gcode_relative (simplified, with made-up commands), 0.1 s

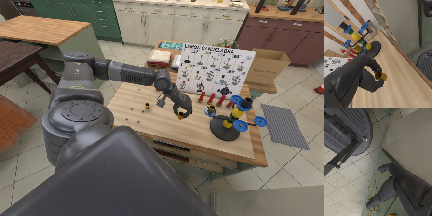R 38 -295 735, -86 -17 -48, 50 -10 -86, 96, tips 15 -12 123, 24 105 124, 6 106 125, -10 40 66, -21 39 60. L 361 220 932, 0 0 -100, -50 87 0, 21, tips 15 -27 124, 24 -62 125, 6 -62 125, -10 -40 61, -21 -40 55. Base. Head 44 53. Camera 44 53 1450, 43 42 -80, 69 -72 0

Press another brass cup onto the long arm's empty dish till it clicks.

T2 G91 G1 X2.7 Y-2.8 Z24.0 A0.0 B0.0 C0.0 S5.5
T2 M100 (thumb) 0.0 -1.4 -0.2
T2 M100 (index) -0.1 1.8 0.0
T2 M100 (ring) 0.1 -0.9 -1.3
T2 M100 (little) -0.3 -0.8 -1.0
